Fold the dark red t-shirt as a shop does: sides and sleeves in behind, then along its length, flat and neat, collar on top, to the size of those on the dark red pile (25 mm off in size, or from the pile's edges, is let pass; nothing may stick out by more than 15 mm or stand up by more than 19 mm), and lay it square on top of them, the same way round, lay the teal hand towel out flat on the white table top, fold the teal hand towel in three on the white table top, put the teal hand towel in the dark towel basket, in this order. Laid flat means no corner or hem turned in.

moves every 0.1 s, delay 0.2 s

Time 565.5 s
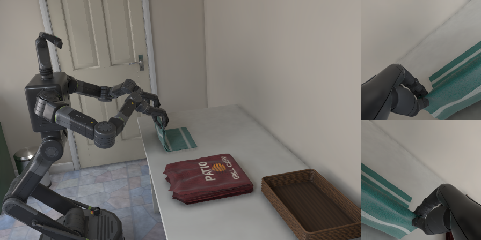C523 R463685666520598504596479519001t516535626i522549625m505551626r488547622l472549609e404657584 L450685727520598504404521481001t514465625i521449626m505450626r488453621l472451609e364668775

hold
hold
L498499500
R498499500
hold
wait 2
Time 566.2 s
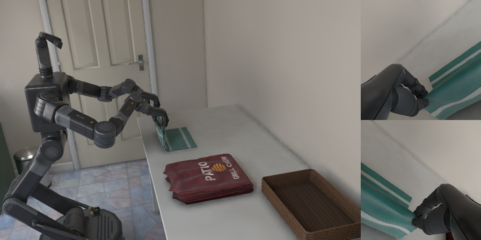C523 R463685666520598504596479519000t516535626i522549625m505551626r488547622l472549609e404657585 L449685727521598504404521481001t514465625i521449626m505450626r488453621l472451609e364668775

hold
B503500500
B512500500
L500499500 B525500500
B533500500
B530500500
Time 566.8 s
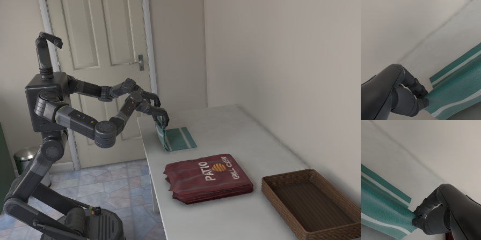C523 R465684666521598504596479519000t516535626i522549625m505551626r488547622l472549609e406657585 L451684727521598504404522481001t514465625i521449626m505450626r488453621l472451609e366668776

B517500500
hold
hold
hold
hold
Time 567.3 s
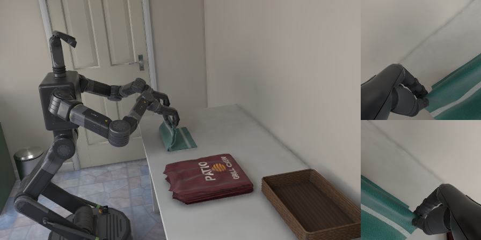C523 R475684668520598504596479519000t516535626i522549625m505551626r488547622l472549609e417657587 L462684729521598504404521481001t514465625i521449626m505450626r488453621l472451609e377668778

hold
hold
hold
hold
hold
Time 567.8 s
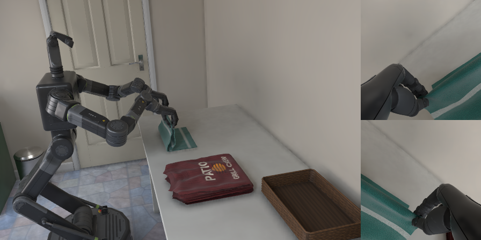C523 R476685668520598504596480519000t516535626i522549625m505551626r488547622l472549609e417657587 L463685729520598504404521481001t514465625i521449626m505450626r488453621l472451609e377668778

hold
hold
hold
hold
R500500500500500501500 L501500500500500501500
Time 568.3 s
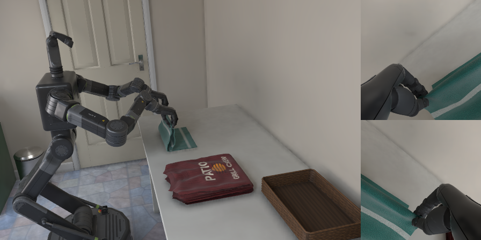C523 R476685668520598504596479519000t516535626i522549625m505551626r488547622l472549609e417657587 L462685729521598504404521481001t514465625i521449626m505450626r488453621l472451609e377668778

R502502501499500503500 L503502501499500503500
R506504501499500506500 L506504501499500506500
R508506502499500508500 L508507502499500508500
R510507502499500509500 L510508503499500509500
R510508502498500509500 L511509503498500510500
